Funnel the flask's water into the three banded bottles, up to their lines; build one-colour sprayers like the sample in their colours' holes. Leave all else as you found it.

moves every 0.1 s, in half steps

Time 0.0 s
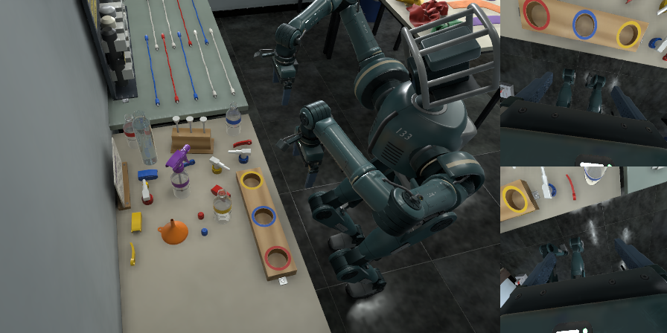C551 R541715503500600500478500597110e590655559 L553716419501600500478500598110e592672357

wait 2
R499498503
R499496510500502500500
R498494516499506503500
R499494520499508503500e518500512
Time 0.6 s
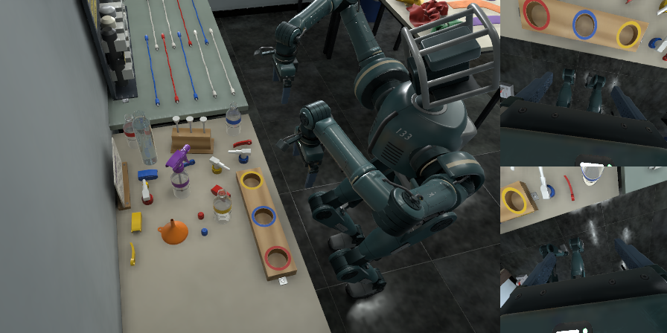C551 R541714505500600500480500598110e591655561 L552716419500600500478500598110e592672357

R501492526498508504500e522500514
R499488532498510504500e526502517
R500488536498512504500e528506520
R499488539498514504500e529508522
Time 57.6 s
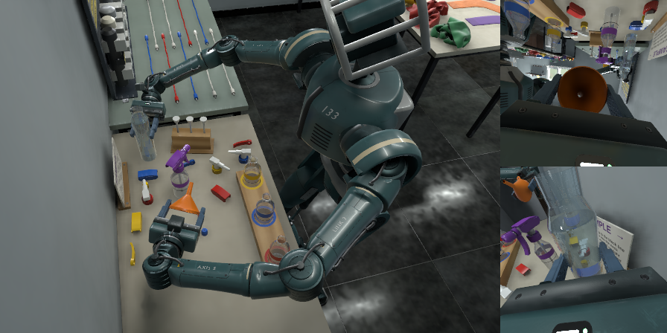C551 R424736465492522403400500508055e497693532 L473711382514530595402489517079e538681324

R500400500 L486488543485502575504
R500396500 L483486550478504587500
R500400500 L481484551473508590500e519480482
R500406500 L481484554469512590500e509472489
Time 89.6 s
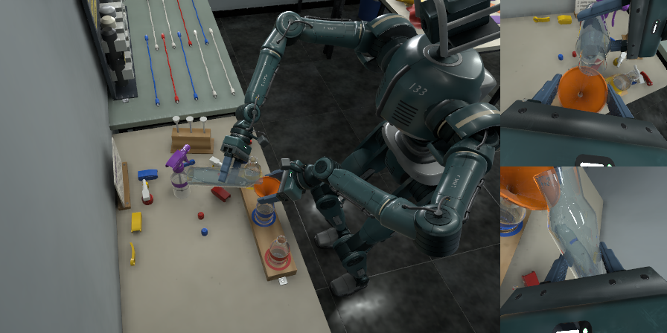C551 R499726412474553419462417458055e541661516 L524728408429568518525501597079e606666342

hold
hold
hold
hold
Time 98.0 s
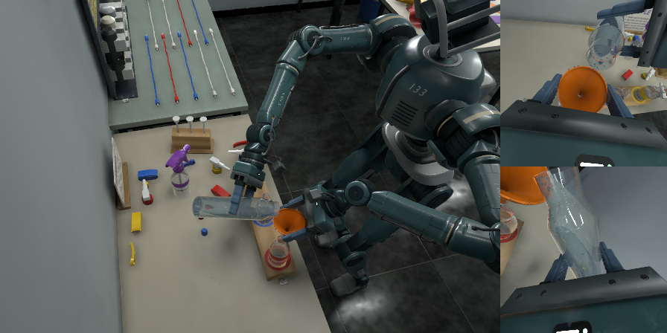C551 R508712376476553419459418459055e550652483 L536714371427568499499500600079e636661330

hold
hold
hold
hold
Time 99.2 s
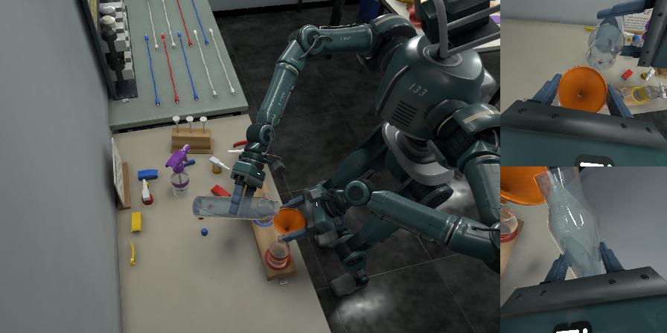C551 R508712376476553419459418459055e550652483 L536714371427568499499500600079e636661330

hold
hold
hold
hold
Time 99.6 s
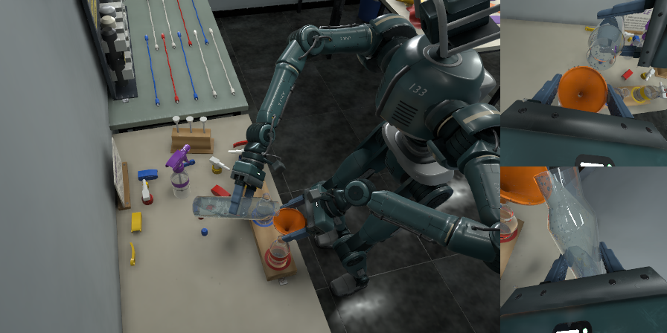C551 R508712376476553419459418459055e550652483 L536714371427568499499500600079e636661330

hold
hold
hold
hold
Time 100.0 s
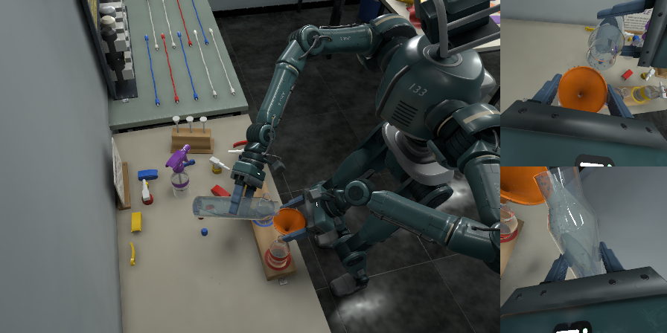C551 R508712376476553419459418459055e550652483 L536714371427568499499500600079e636661330

hold
hold
hold
hold
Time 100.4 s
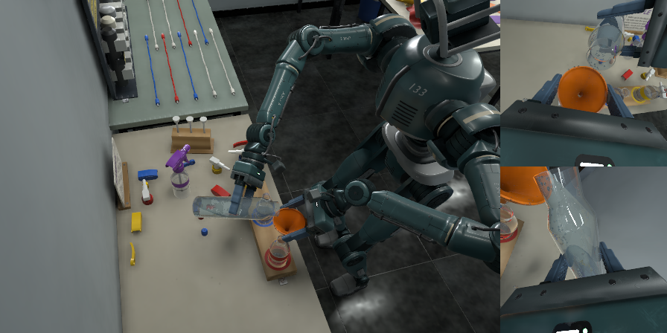C551 R508712376476553419459418459055e550652483 L536714371427568499499500600079e636661330

R503510501501500504500 L497508502
R506522501503500508500 L493518504498500501500
R506532501504500509500 L492532503
R502532499504500509500 L494540502499500503500e487512502
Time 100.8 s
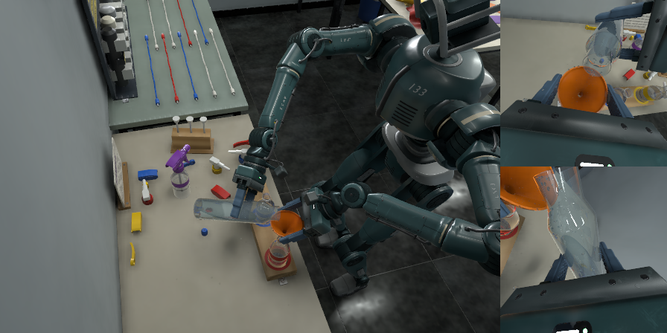C551 R508717376473553419463417458055e551653482 L534719372426567498499501600079e634662331

R500534500502500511500 L497546502e487512502
R498530501502500511500 L499546503
R498526501503500508500 L501536502
R498520501502500506500 L500522500
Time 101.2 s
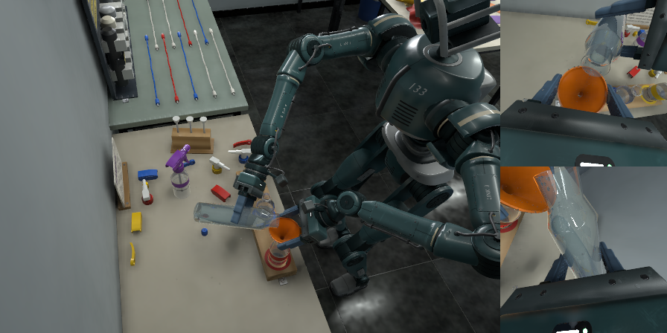C551 R508723376470553420468416456055e551657480 L534727372426567498499501600079e631665331

R500514500501500504500 L500508500
R500508500
R498502501
R498498501501500502500
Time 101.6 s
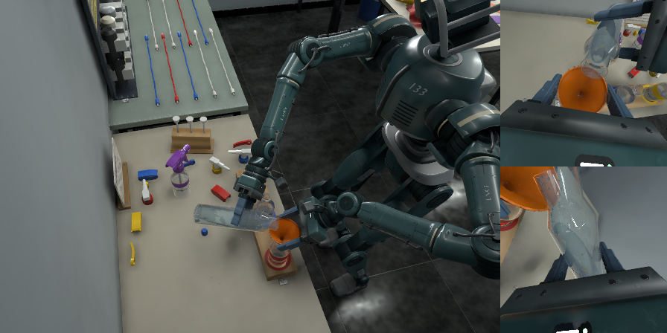C551 R508725376470552420469416456055e551659480 L534728372426567498499501600079e631666331

hold
R500498500
hold
hold
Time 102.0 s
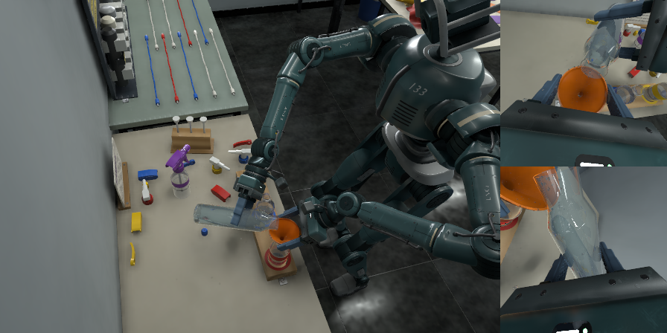C551 R508725376470553421469416456055e551658479 L534728372426567498499501600079e631665331

hold
hold
hold
hold
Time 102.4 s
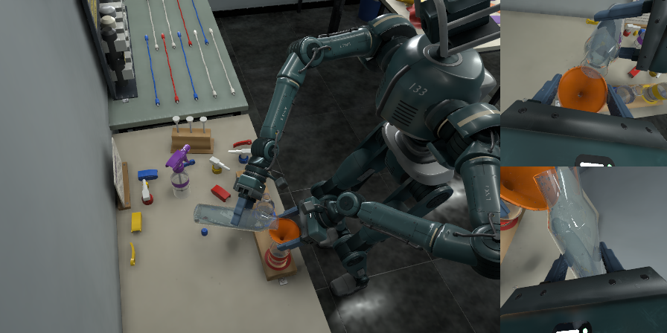C551 R508725376470553421469416456055e551658479 L534728372426567498499501600079e631665331

R500496500501500504500
R500492500502500511500
R500488500503500515500
R500486500505500518500
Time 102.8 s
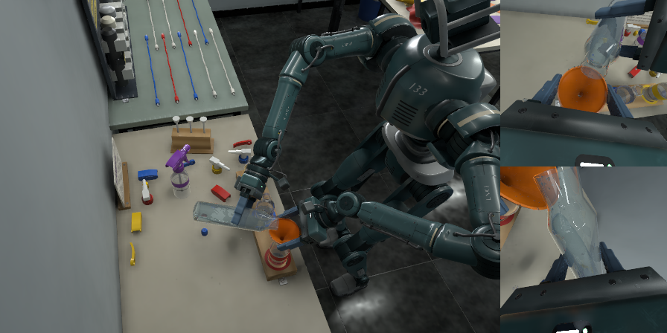C551 R508724376466551421476414455055e552656478 L534728372426567498499501600079e631665331

R500484500505500518500
R500482500505500518500
R502488499504500514500
R502492499
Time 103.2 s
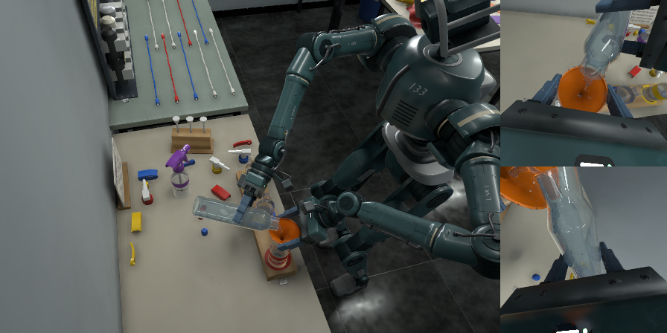C551 R508721376460550423485414452055e556650474 L534728372426567498499501600079e631665331

R501498502499500503500
R500496500499498503500
R500498500
R500496500501500502500e496502505
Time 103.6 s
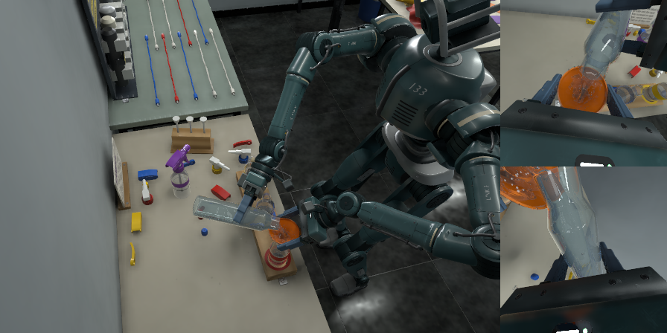C551 R508721376460549423487413452055e556650474 L534728372426567498499501600079e631665331

Re496502505
R500498500499500503500
R500498500499500503500
hold
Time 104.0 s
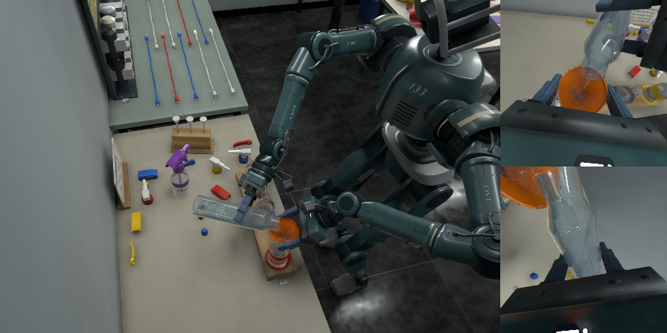C551 R508720376459549423488413451055e555650475 L534728372426567498499501600079e631666331

hold
R500496500501500502500
Re497502502
hold
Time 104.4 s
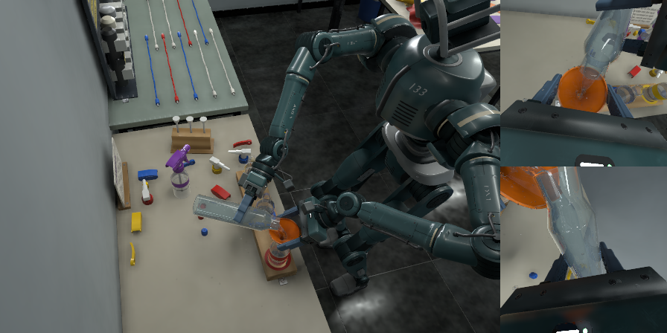C551 R508720376459549423488414451055e555650475 L534728372426567498499501600079e631666331

R501498502499500503500
L500500500
hold
hold
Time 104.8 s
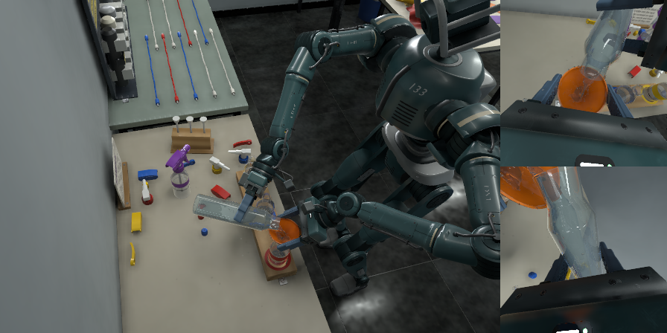C551 R508720376458548423490413451055e555650475 L534728372426567498499501600079e631666331

hold
hold
hold
R500502500499500498500
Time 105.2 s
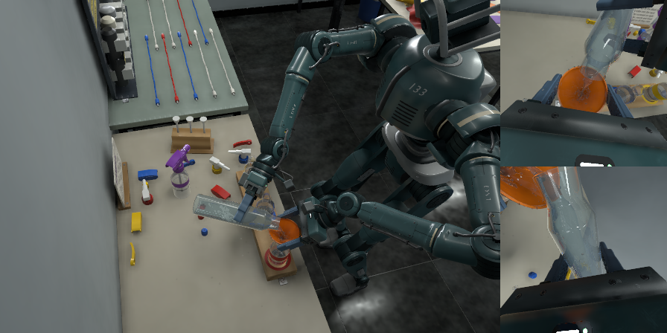C551 R508720376458548423489413451055e555650475 L534728372426567498499501600079e631666331

R500504500499500496500
Re494506506
hold
hold
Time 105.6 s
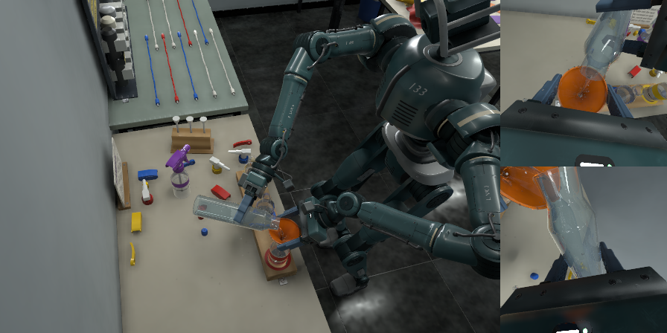C551 R508720376459549423488414451055e554651476 L534728372426567498499501600079e631666331

hold
hold
hold
R500496500499500503500
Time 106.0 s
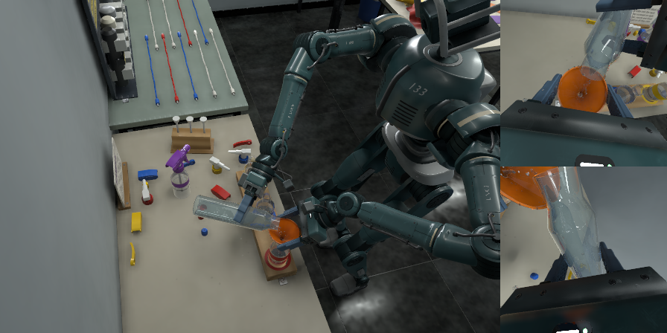C551 R508720376459549423488413451055e554651476 L534728372426567498499501600079e631666331

R500496500501500504500
R500496500
hold
hold
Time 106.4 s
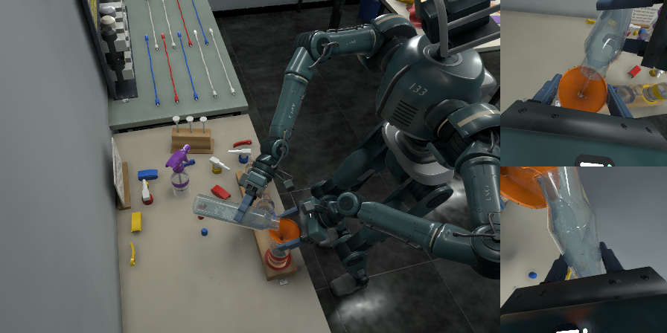C551 R508720376458548423489413451055e554651476 L534728372426567498499501600079e631666331

hold
hold
hold
hold
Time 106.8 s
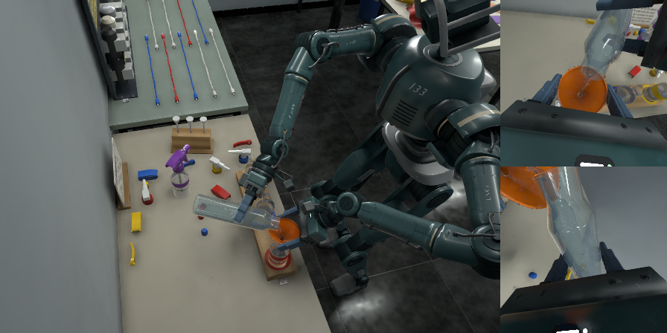C551 R508720376458549423489413451055e554651476 L534728372426567498499501600079e631666331

hold
hold
R500502500501500497500
R498508501497500492500
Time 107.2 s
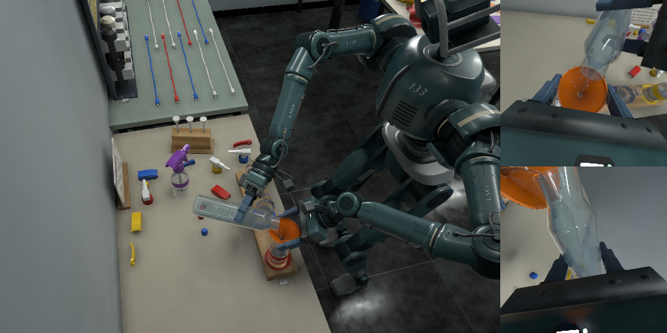C551 R508720376459549423489414451055e554651476 L534728372426567498499501600079e631666331

R498514501494500484500
R498518501496500479500
R501518502493500476500
R501516502493500476500
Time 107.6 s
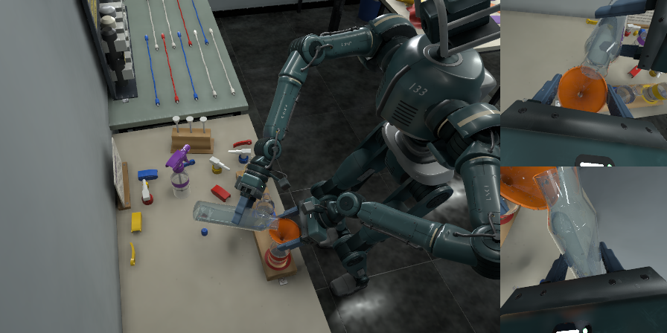C551 R508723376466551421476414454055e552656479 L534728372426567498499501600079e631666331

R500512500494500484500
R502504499498500494500
hold
hold
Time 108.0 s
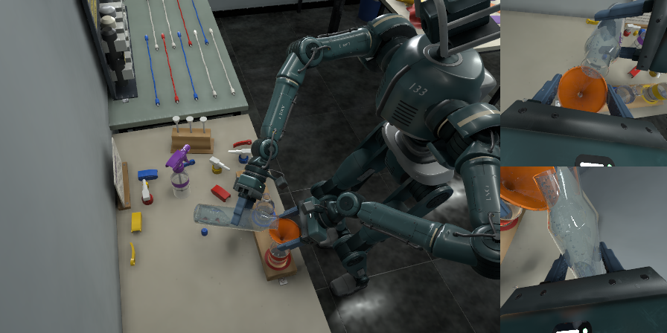C551 R508725376470552420469416456055e550659480 L534728372426567498499501600079e631666331

R500500500
hold
hold
hold
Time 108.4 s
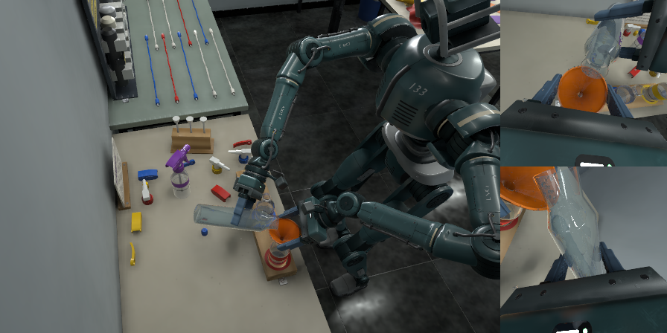C551 R508725376470552420469416456055e551659480 L534728372426567498499501600079e631666331

hold
hold
hold
hold
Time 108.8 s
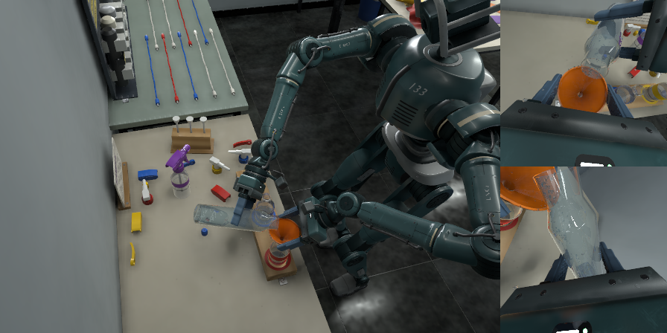C551 R508725376470552420469416456055e551659480 L534728372426567498499501600079e631666331

hold
hold
hold
hold
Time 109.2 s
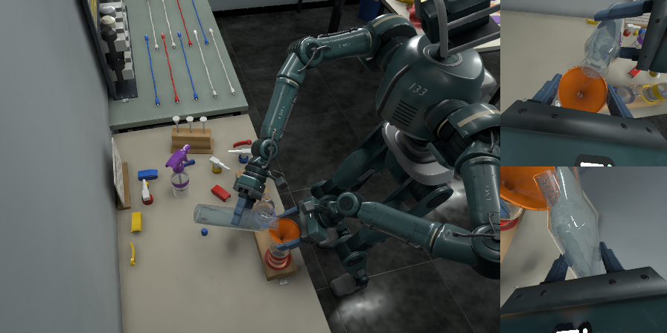C551 R508725376470552420469416456055e551659480 L534728372426567498499501600079e631666331

hold
hold
hold
hold
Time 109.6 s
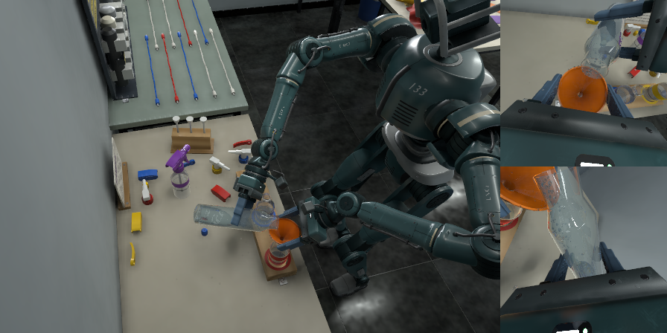C551 R508725376470552420469416456055e551659480 L534728372426567498499501600079e631666331

hold
hold
hold
hold
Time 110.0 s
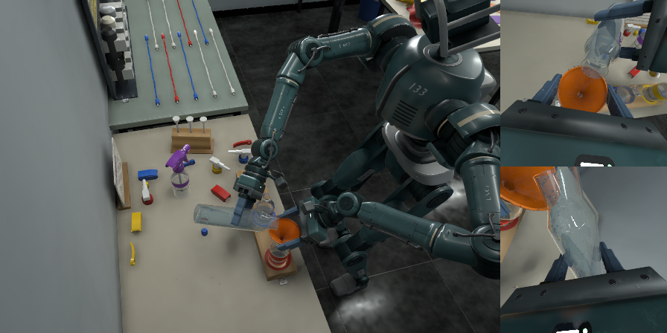C551 R508725376470552420469416456055e551659480 L534728372426567498499501600079e631666331

hold
hold
hold
hold
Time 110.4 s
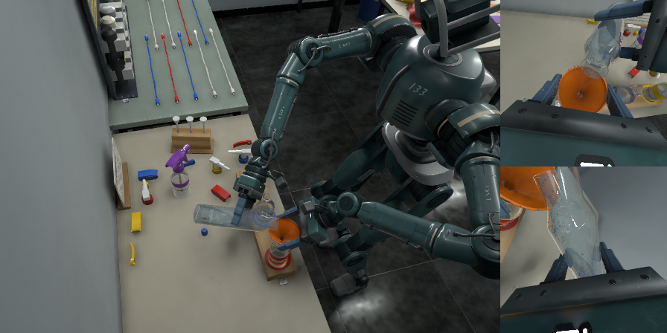C551 R508725376470552420469416456055e551659480 L534728372426567498499501600079e631666331

hold
hold
hold
hold
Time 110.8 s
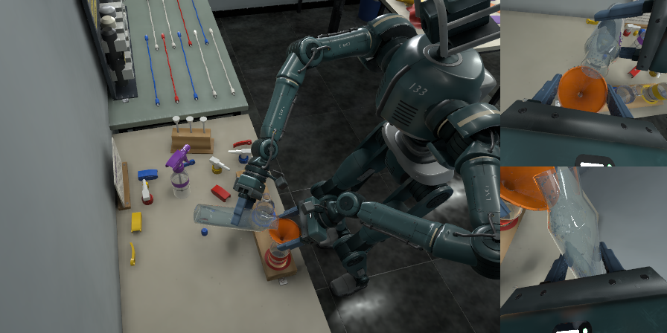C551 R508725376470552420469416456055e551659480 L534728372426567498499501600079e631666331

hold
hold
hold
hold
